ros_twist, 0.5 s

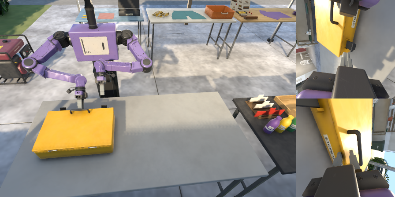R 513 -113 119, 77 -1 -64, 64 -1 77, 25. L 426 41 173, 67 -1 -74, -74 1 -67, 0. Base. Camera 1343 246 999, -71 11 -70, 12 99 3

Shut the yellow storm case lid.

right_twist: {linear: {x: -0.011, y: -0.001, z: -0.004}, angular: {x: 0.00, y: 0.00, z: 0.00}}
right_gripper: {position: 0.025}
left_twist: {linear: {x: 0.000, y: 0.000, z: 0.000}, angular: {x: 0.00, y: 0.00, z: 0.00}}
left_gripper: {position: 0.000}
cmd_vel: {linear: {x: 0.000, y: 0.000}, angular: {z: 0.000}}
